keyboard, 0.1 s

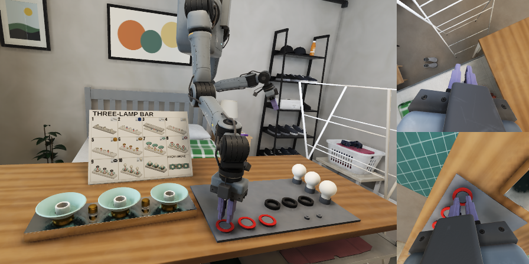R 110 396 569, 0 100 0, -87 0 49, 16. L 507 176 1414, 49 87 1, -28 17 -94, 14. Base. Camera 446, 2 26 97, 100 -8 0

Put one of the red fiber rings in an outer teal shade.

-
